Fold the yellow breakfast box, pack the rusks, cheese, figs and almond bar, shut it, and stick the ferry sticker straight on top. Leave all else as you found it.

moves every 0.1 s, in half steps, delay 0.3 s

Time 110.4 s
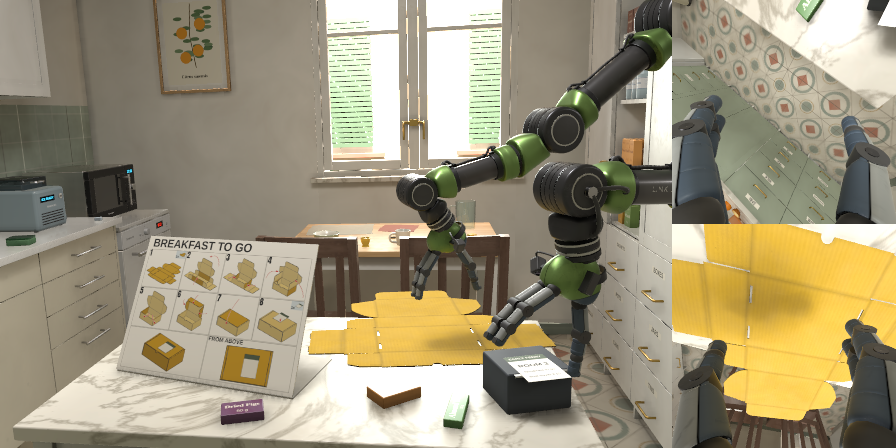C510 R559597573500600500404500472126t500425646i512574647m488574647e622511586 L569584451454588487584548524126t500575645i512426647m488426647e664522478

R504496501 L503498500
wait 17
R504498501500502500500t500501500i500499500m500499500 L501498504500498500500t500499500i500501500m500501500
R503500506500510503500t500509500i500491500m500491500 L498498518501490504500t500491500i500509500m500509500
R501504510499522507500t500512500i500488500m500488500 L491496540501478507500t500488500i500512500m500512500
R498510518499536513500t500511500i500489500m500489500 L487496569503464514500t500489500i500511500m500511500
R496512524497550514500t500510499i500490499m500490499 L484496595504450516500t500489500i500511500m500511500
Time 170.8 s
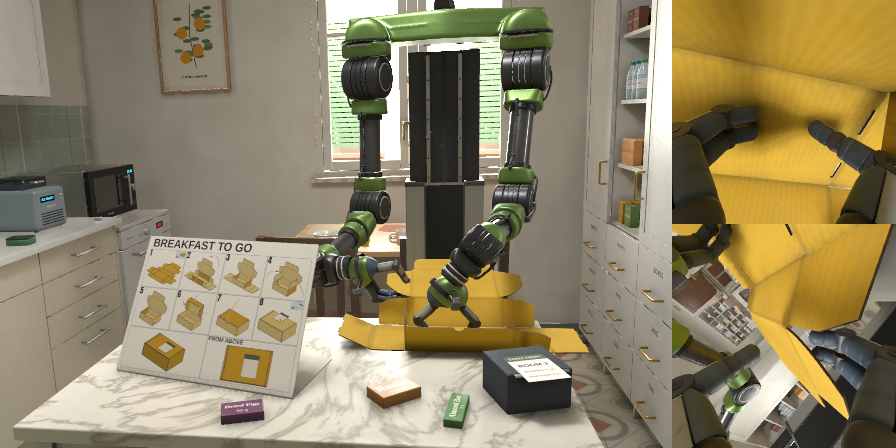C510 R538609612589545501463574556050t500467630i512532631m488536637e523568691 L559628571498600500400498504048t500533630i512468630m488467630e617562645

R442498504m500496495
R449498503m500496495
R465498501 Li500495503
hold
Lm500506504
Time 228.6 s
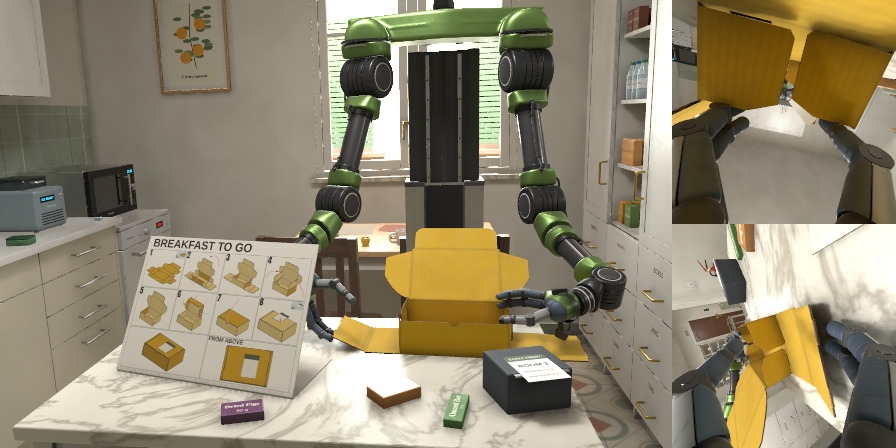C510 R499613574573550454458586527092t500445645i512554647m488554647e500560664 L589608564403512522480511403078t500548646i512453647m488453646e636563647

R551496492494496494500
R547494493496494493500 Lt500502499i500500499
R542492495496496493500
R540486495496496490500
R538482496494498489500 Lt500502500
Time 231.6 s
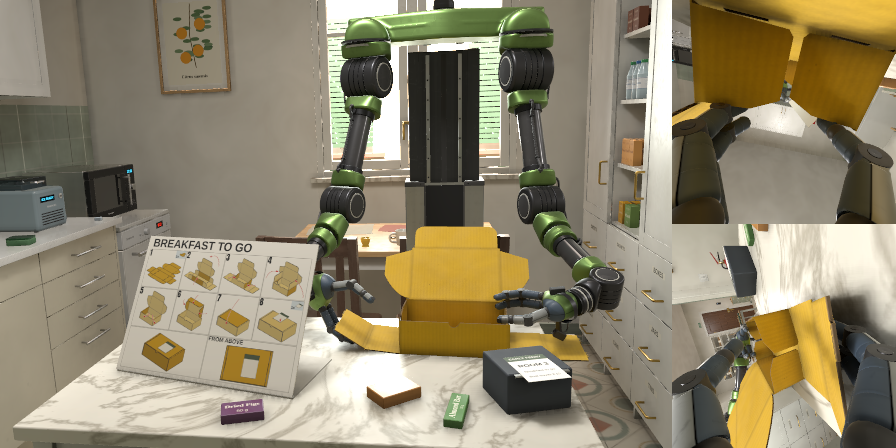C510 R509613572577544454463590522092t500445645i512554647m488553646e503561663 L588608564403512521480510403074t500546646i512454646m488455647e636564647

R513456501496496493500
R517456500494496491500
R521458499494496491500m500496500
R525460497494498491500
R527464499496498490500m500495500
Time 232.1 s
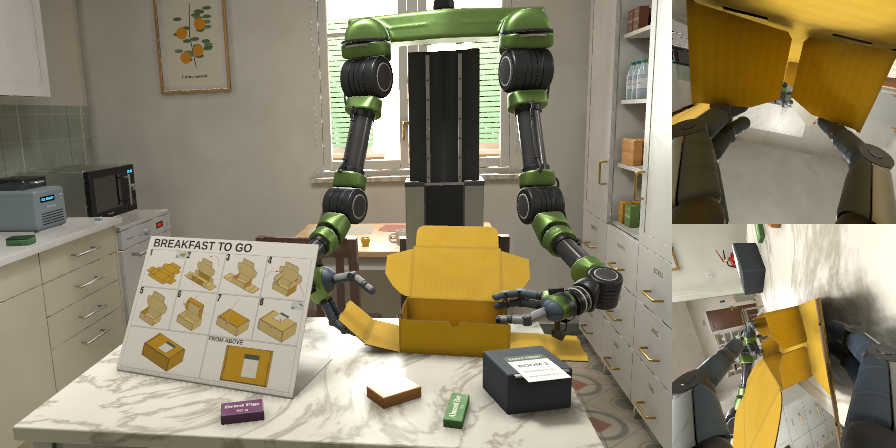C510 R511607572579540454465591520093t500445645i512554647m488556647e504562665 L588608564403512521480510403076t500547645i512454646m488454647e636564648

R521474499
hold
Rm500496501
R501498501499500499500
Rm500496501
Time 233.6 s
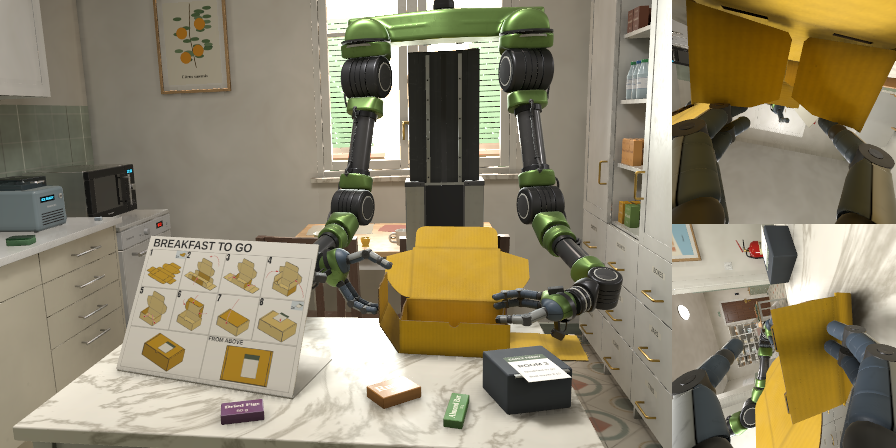C510 R522593570584530455473595514092t500445645i512554647m488553647e510564668 L588608564403512521480510403076t500547645i512454646m488454647e636564648

R551494492
R541498493m500499500
hold
R501498501m500500501
R477494506m500501501
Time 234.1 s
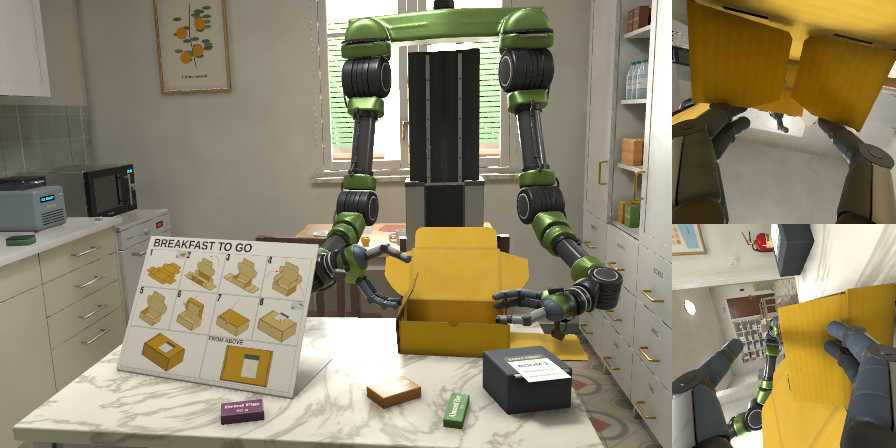C510 R533591568586527457476596512091t500445645i512554647m488552646e513564669 L588608564403512521480510403076t500547645i512454646m488454647e636564648

R455494511501502501500
R438500514503504503500m500502500
R432510514503504506500m500502500
R432524514503504506500
R439534512503502506500m500502499
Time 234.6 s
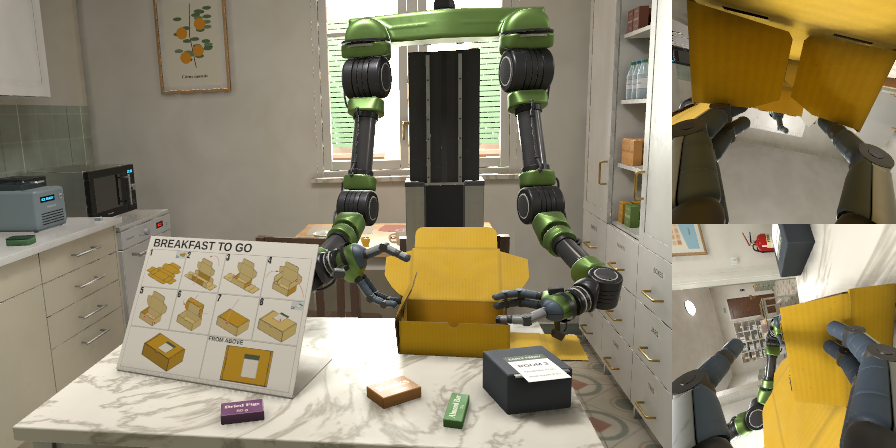C510 R530590569586527456476596512091t500445645i512554647m488552647e513564669 L588608564403512521480510403076t500547645i512454646m488454647e636564648

R449542511503502506500
R462536510503502506500m500502499
Rm500501500
R490510504m500499500
R499502501m500499500
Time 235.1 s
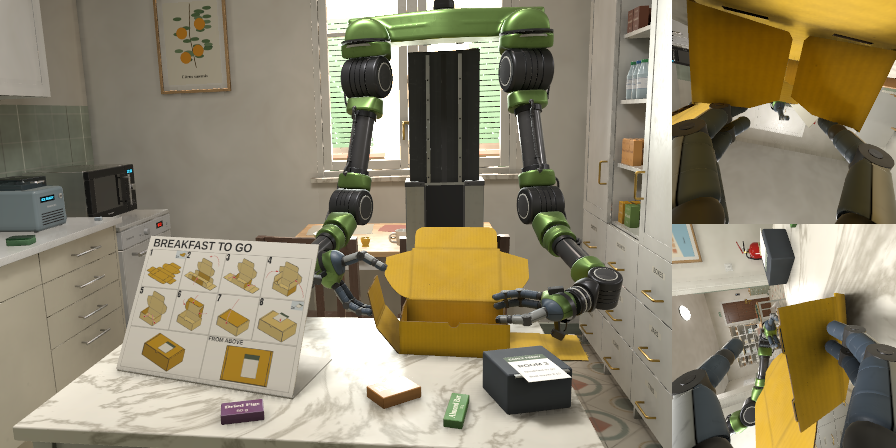C510 R517596571584531455473595515092t500445645i512554647m488554646e509563667 L588608564403512521480510403076t500547645i512454646m488454647e636564648

R500500500500500500500
hold
hold
R493512504501502501500
R487528507
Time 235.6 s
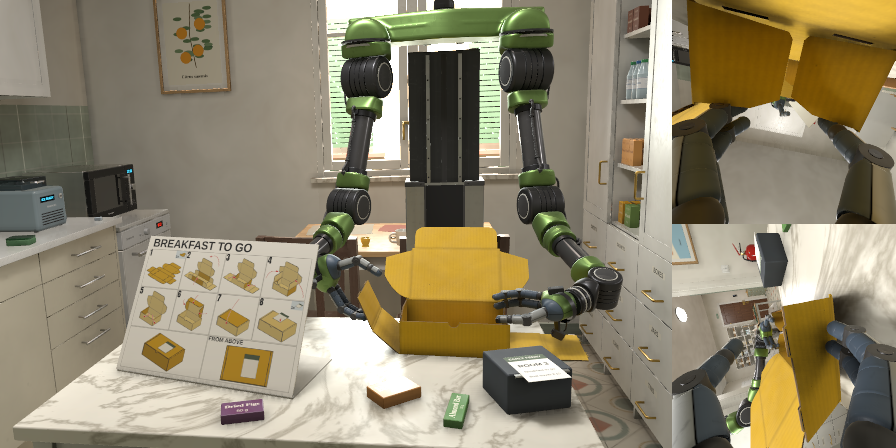C510 R515598572583532455472595516092t500445645i512554647m488554646e507563666 L588608564403512521480510403076t500547645i512454646m488454647e636564648

R491544506503502506500
R503550503504502507500
R521542496
R537528495501500504500
R544504493499498499500
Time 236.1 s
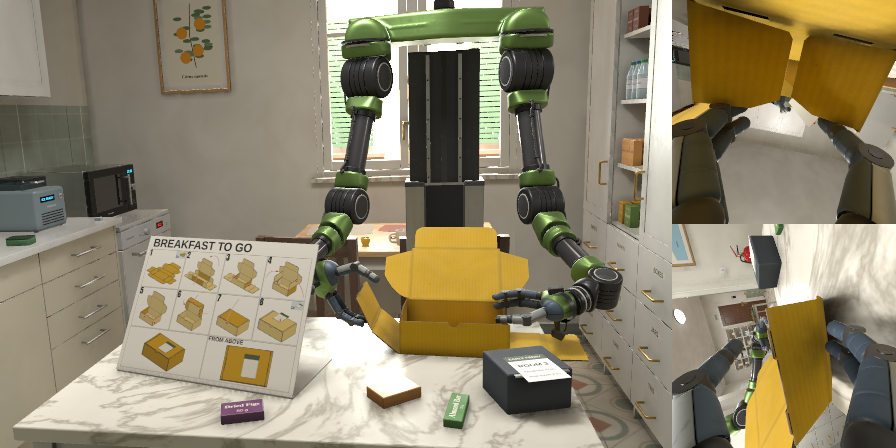C510 R514603572582534454471594517092t500445645i512554647m488554646e506562665 L588608564403512521480510403076t500547645i512454646m488454647e636564648

R545484495496498493500
R540470495494498489500
R540464495492496486500
R540464495492494486500
R541470496492494486500
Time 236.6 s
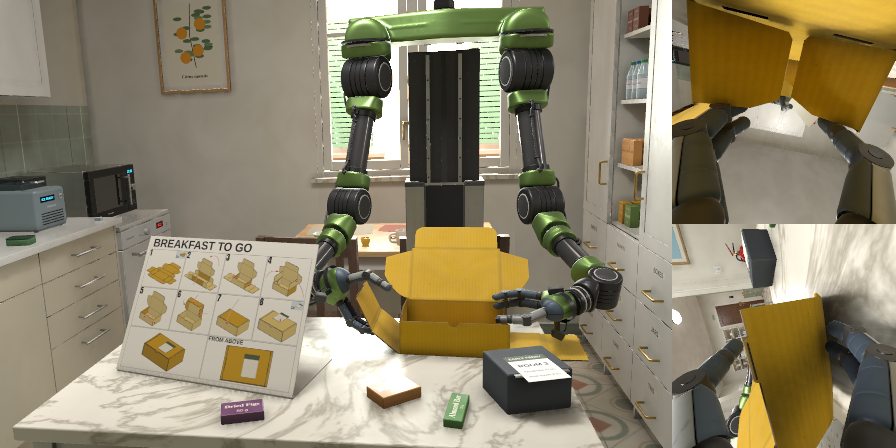C510 R521606571582534455471594517092t500445645i512554647m488554646e507562664 L588608564403512521480510403076t500547645i512454646m488454647e636564648

R538476496493494487500
R534484497494496489500m500498501
R523490497m500497501
R513494499m500496501
Rm500495501
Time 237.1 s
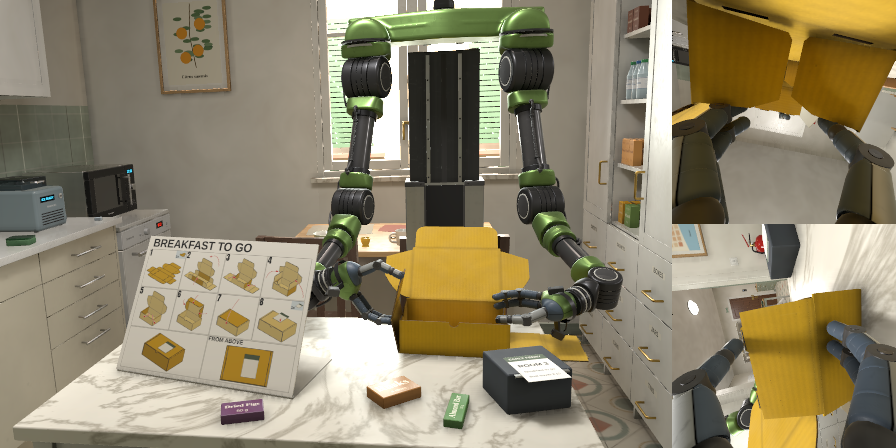C510 R529600569587524456479597511093t500445645i512554647m488556646e510562664 L588608564403512521480510403076t500547645i512454646m488454647e636564648

hold
Rm500494501
Rm500494501
Rt500510500i500491500m500490500
R501502501499498499500t500513496i500488498m500487500
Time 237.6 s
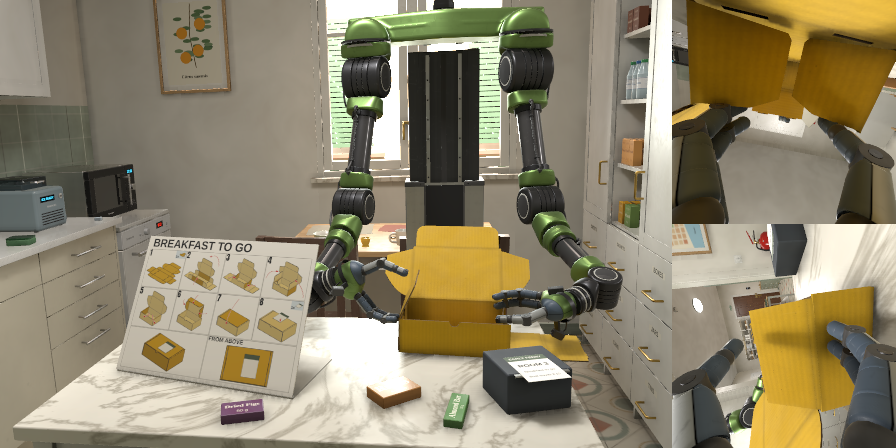C510 R531599569588521457481598509093t500445645i512554647m488557646e510562664 L588608564403512521480510403076t500547645i512453646m488454647e636564648

R500504500t500513494i500488496m500487498
R497506500t500514485i500487488m500487493
R499506501501498499500t500507492i500489486m500487489
R499508501t500504493i500496493m500488486
R503508500501496501500t500502496i500497495m500496496
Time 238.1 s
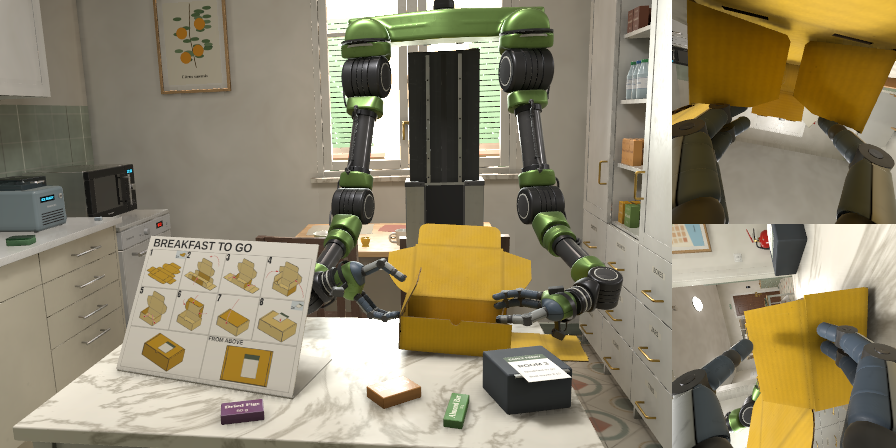C510 R531599569588521457481598509068t500459641i512542644m488547645e510562663 L588608564403512521480510403076t500547645i512453646m488454647e636564648

R506506497501496504500t500504499i500499502m500498504
R507506496503496506500t500504500
R509508494501496507500t500505498i500497499m500496500
R511510494503496509500t500503497
R513510493506496511500
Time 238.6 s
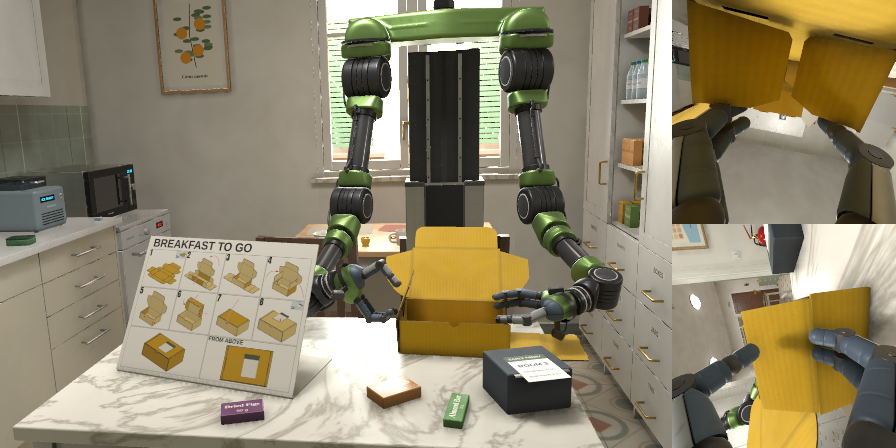C510 R531601569589522459480597509050t500467631i512533634m488536637e509561660 L588608564403512521480510403076t500547645i512454646m488454647e636564648

R513510493507494516500t500496500i500502498m500499493
R516510493508492523500m500500493
R516510493508492526500m500502494
R514510494508492526500m500502497
R513510496510492530500m500503499
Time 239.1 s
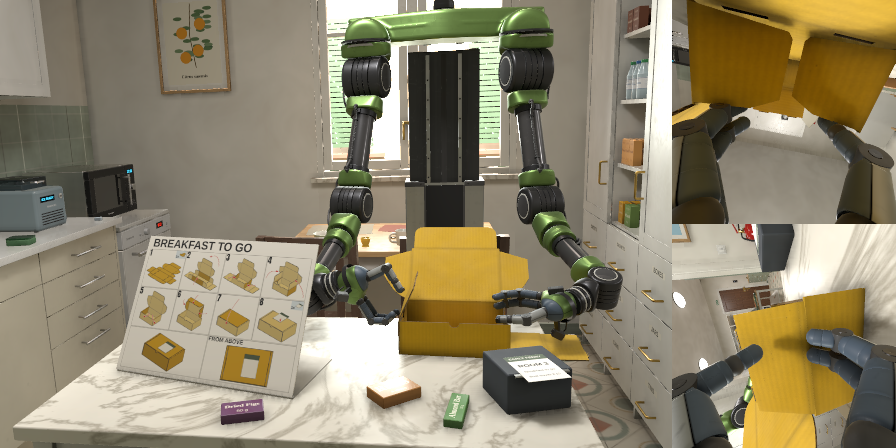C510 R533603567588531464472595512044t500469629i512531631m488530632e509560659 L588608564403512521480510403076t500547645i512454646m488454647e636564648

R511510497513492538500m500502501
R514510497515490547500m500500502
R514510497517490554500m500499503
R513510496517488557500m500499502
R514510494517490559500m500499502
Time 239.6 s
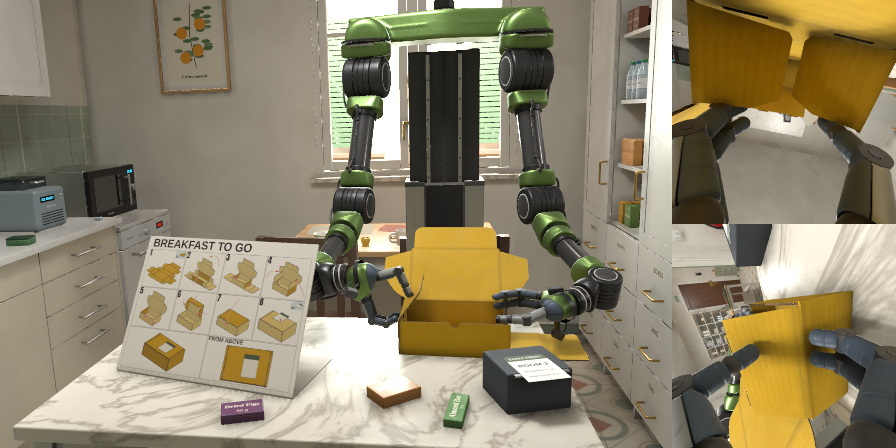C510 R535606566581552472451586516049t500467630i512532631m488533628e511561660 L588608564403512521480510403076t500547645i512454646m488454647e636564648

R513516496517492559500
R514522497517494559500
R511528497514496557500
R510530499512498552500
R506526500510500541500
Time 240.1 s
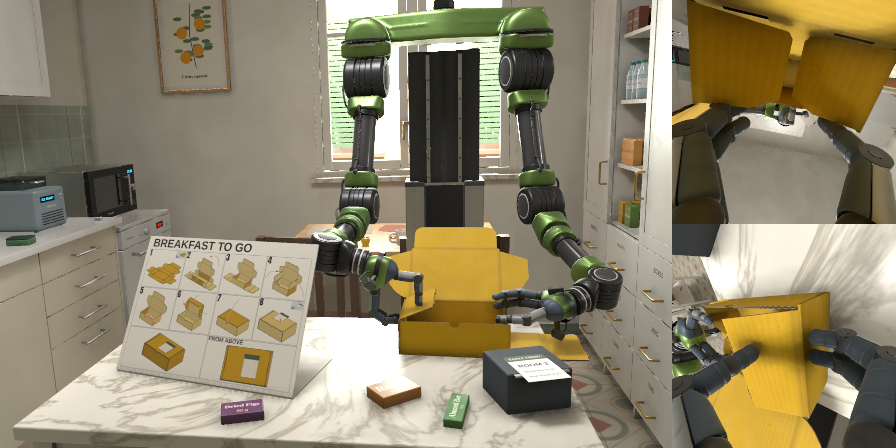C510 R537609566555582486420557521048t500467629i512532631m488532631e514562660 L588608564403512521480510403076t500547645i512454646m488454647e636564648

hold
hold
hold
hold
Rm500499499
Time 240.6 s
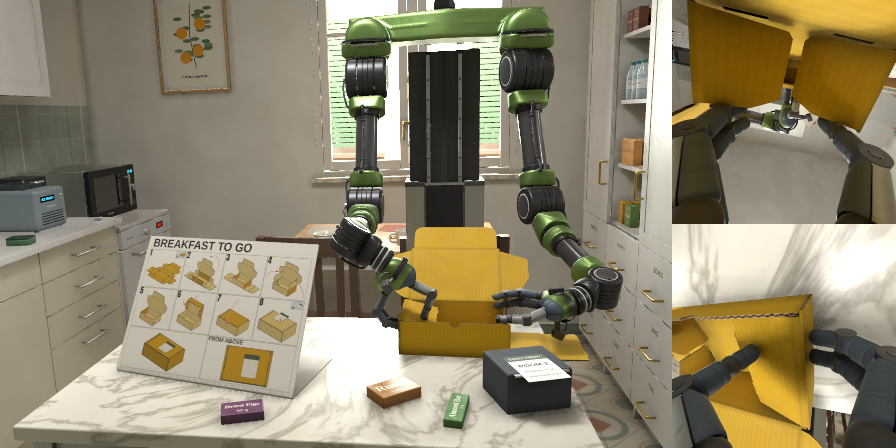C510 R538615565528596493407529523048t500467629i512532631m488532631e518561659 L588608564403512521480510403076t500547645i512454646m488454647e636564648

R501502501500500503500i500496500m500500499
R501506501503500511500i500488500m500501500
R503512500504500521500t500504499i500497499m500497500
R503518500507500527500i500500499
R504522501504500530500t500505498
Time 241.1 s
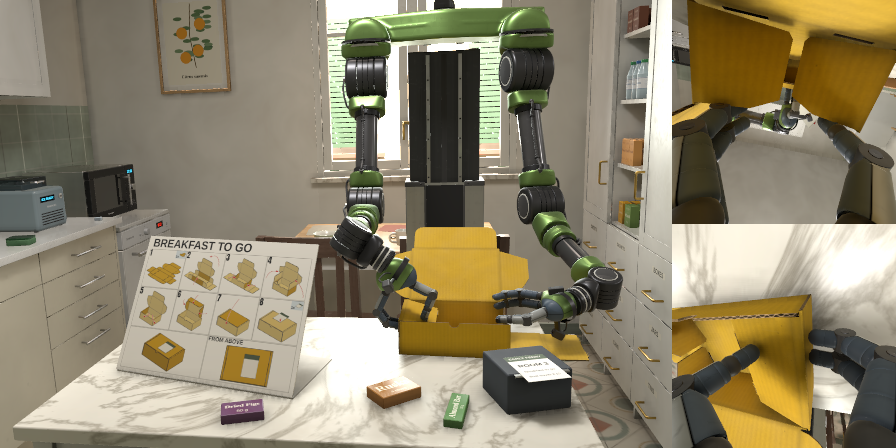C510 R538615565527596493407528523048t500467629i512531631m488532630e519561659 L588608564403512521480510403076t500547645i512454646m488454647e636564648

R499526501493498527500t500504499i500499500m500497499
R493528501476496524500i500497500m500497499
R487530501462496521500t500501501
R483528500456498521500t500501501i500497500m500497500
R480522497455500522500t500502500
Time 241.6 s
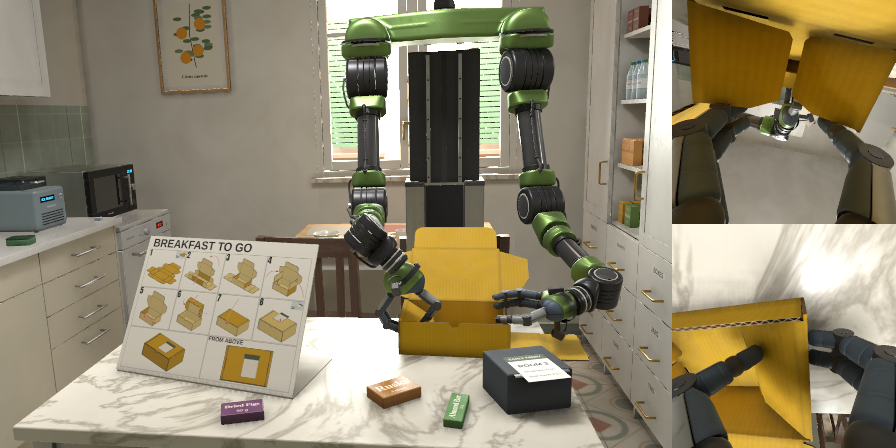C510 R537619565510599494403511523041t500472628i512530630m488530630e521561658 L588608564403512521480510403076t500547645i512454646m488454647e636564648

R480520494455502522500i500498500m500498500
R482520493456502521500t500503500m500498500
R486522491459502515500
Ri500499500m500498500
R494510497484502504500t500503500i500498500m500497500
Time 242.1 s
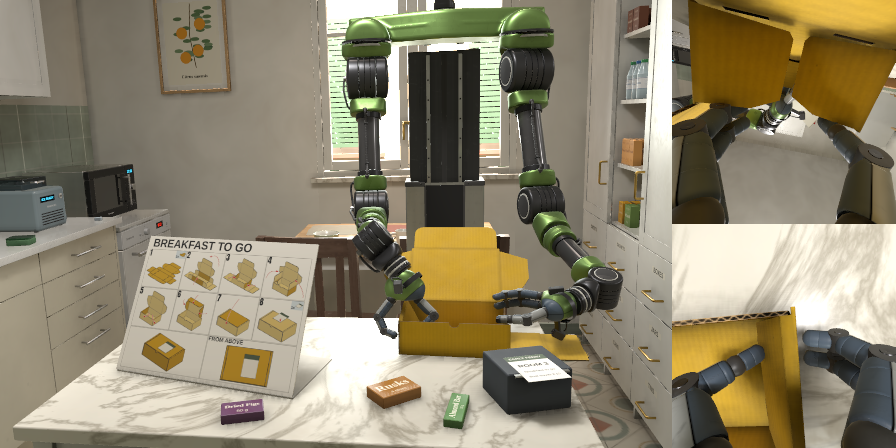C510 R534624564495594465402502520036t500473628i512526630m488526630e523565672 L588608564403512521480510403076t500547645i512454646m488454647e636564648

Rt500504500i500497500
Rt500505499i500497499m500497499
hold
R499500501500500500500t500506499i500497499m500497499 L499500501500500500500
Rt500506499i500497500m500497500
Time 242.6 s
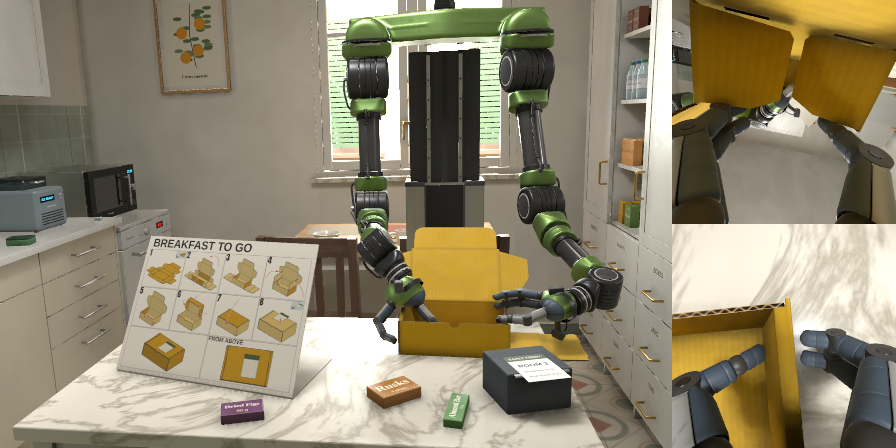C510 R533625562490587451402500521031t500475628i512523630m488523630e523567679 L588608564403512521480510403076t500547645i512454646m488454647e636564647

Rt500506499i500496500m500497500
Rt500506498i500496499m500496499
Rt500506498i500495499m500495499
Rt500507498i500494498m500494499
Rm500494498 L497502503
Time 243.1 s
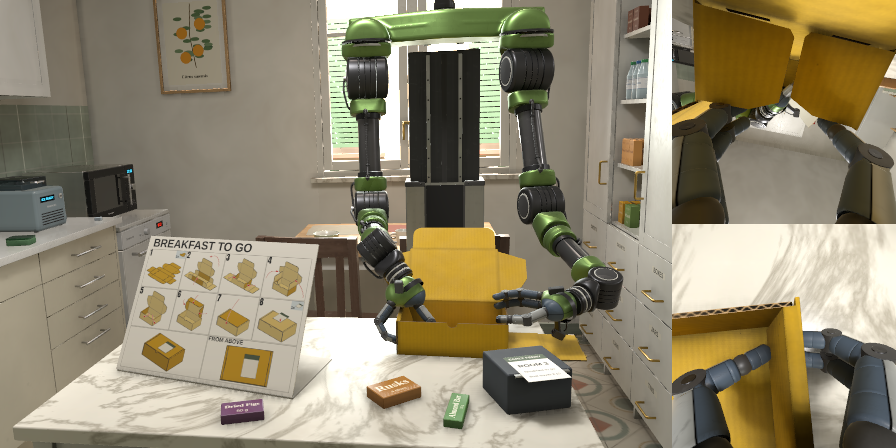C510 R533625562490587451402500521023t500480627i512520629m488520629e523567679 L588608564403512521480511403075t500547646i512454646m488454647e636564647

R497504503t500508497i500494498m500493498 L497506503
Rt500507497m500494498 L496508501
R496504501t500505499i500496499m500496499
Rt500503499i500497499m500497499 L497506503
Rt500502500i500498500m500498500
Rt500501500i500499500m500499500
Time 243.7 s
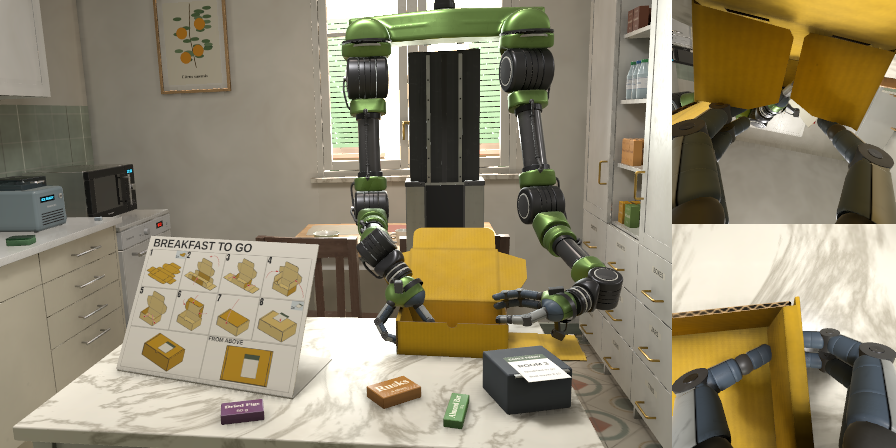C510 R533625562490587451402500521021t500481627i512519629m488519629e523567679 L588608564403512521480510403075t500546646i512453646m488454647e636564647

hold
Rt500503499i500498499m500498499
Rt500509496i500494497m500494497
Rt500514492i500490495m500490495
Rt500514492
Rt500514493i500490496m500489496
Ri500490496m500489496
Rt500513493i500489495
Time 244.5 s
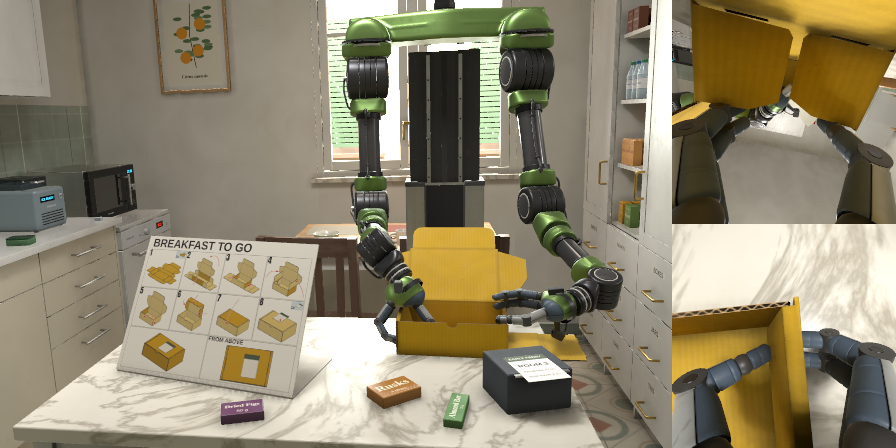C510 R533625562490587451402500521020t500481627i512518629m488518629e523567679 L588608564403512521480510403075t500546646i512453646m488454647e636563647

Rt500513493i500488495m500488495
hold
Rt500512494i500489495m500488495
Ri500489495m500488495
Rt500510495i500489496
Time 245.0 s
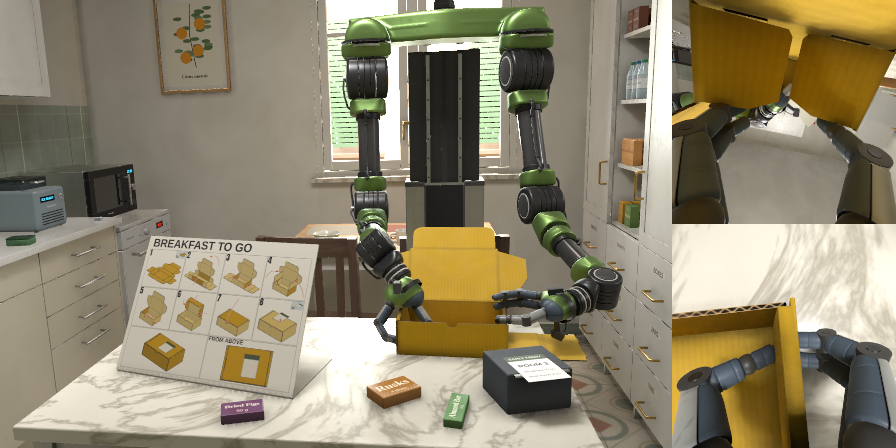C510 R532626562489587451402500521013t500486625i512516628m488516628e523567679 L587608564403512521480510403075t500546646i512453646m488454647e636563647

Rt500509496i500490497m500489496
Ri500489496
Rt500510495m500488495
R504506501t500510494
R504514501i500489495
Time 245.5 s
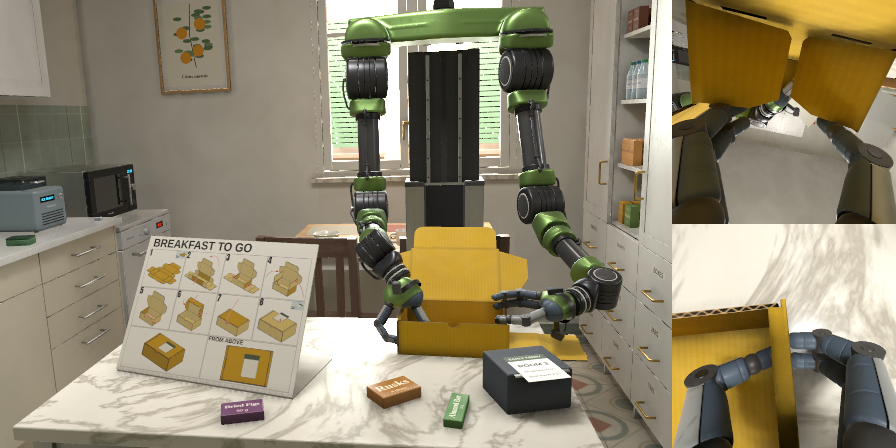C510 R532626562489587451402500521004t500491625i512512628m488512628e523567679 L587608564403512521480510403075t500546645i512453646m488454647e636564647

R504522501m500488494
R504528501
R504530501t500511492m500489495
R506530503
hold
hold
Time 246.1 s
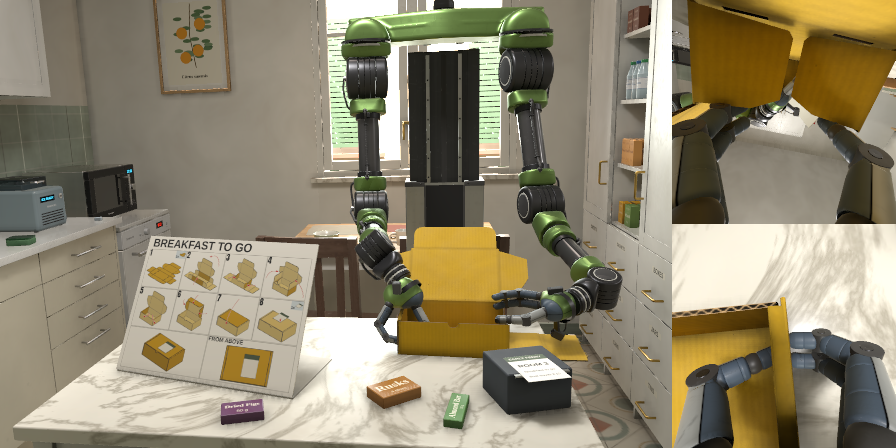C510 R532626562489586450402500521004t500491625i512512628m488512628e523567679 L587608564403512521480510403075t500547645i512454646m488454647e636563647

Rt500509495i500489496m500489496
Rt500504498i500494498m500494498
Rt500499500i500499500m500499500
Rt500498500i500501500m500501500
Rt500497500i500502500m500502500
Rt500496500i500503500m500503500
